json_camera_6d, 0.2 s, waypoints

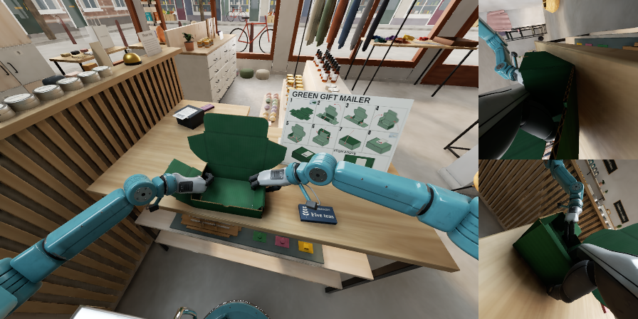R 87 106 576, -10 48 87, -97 -23 2, 31, tips 15 32 124, 21 79 126, 4 78 125. L -128 68 599, 18 -22 96, -98 -15 15, 0, tips 17 -37 124, 25 -49 124, 4 -50 123. Base. Head 8 45. Camera 1327, 0 -71 -71
{"right": {"position": [0.087, 0.106, 0.576], "rotation": [-0.210, 0.847, -0.488, -0.973, -0.231, 0.018], "gripper": 0.031, "thumb": [0.015, 0.032, 0.124], "index": [0.021, 0.079, 0.126], "middle": [0.004, 0.078, 0.125]}, "left": {"position": [-0.128, 0.068, 0.599], "rotation": [-0.115, 0.964, 0.240, -0.976, -0.155, 0.153], "gripper": 0.000, "thumb": [0.017, -0.037, 0.124], "index": [0.025, -0.049, 0.124], "middle": [0.004, -0.050, 0.123]}, "base": [0.000, 0.000, 0.000], "head": [0.139, 0.784]}

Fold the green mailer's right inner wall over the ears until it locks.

{"right": {"position": [0.091, 0.106, 0.578], "rotation": [-0.212, 0.847, -0.488, -0.973, -0.230, 0.025], "gripper": 0.028, "thumb": [0.015, 0.035, 0.124], "index": [0.021, 0.078, 0.126], "middle": [0.004, 0.077, 0.125]}, "left": {"position": [-0.127, 0.076, 0.604], "rotation": [-0.118, 0.959, 0.258, -0.974, -0.162, 0.156], "gripper": 0.000, "thumb": [0.017, -0.058, 0.115], "index": [0.020, -0.037, 0.118], "middle": [0.004, -0.046, 0.121]}, "base": [0.000, 0.000, 0.000], "head": [0.139, 0.784]}
